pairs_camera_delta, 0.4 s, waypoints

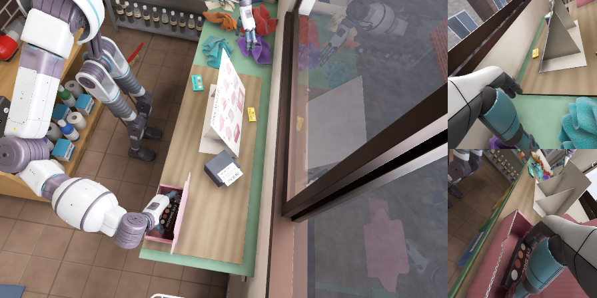R -227 264 1029, 20 52 83, 31 -84 45, 111, tips 22 -7 154, 29 125 155, 6 124 155. L 107 -601 1407, -10 47 87, -46 -80 38, 109, tips 21 7 153, 29 -122 155, 6 -123 154. Base. Camera 1949, 11 -43 -90

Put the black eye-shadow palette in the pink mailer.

R: position x=-4 y=+13 z=+27 rotation rx=-0.1 ry=+0.3 rz=-0.1 grip=-15 thumb thumb_x=+1 thumb_y=+11 thumb_z=+2 index index_x=+0 index_y=-10 index_z=+2 middle middle_x=+0 middle_y=-2 middle_z=+0 | L: position x=+51 y=+73 z=-19 rotation rx=-1.1 ry=+5.7 rz=+16.3 grip=-1 thumb thumb_x=+0 thumb_y=+0 thumb_z=+0 index index_x=+0 index_y=+0 index_z=+0 middle middle_x=+0 middle_y=+0 middle_z=+0 | base forward=+0 left=+0 turn_left=+0.0
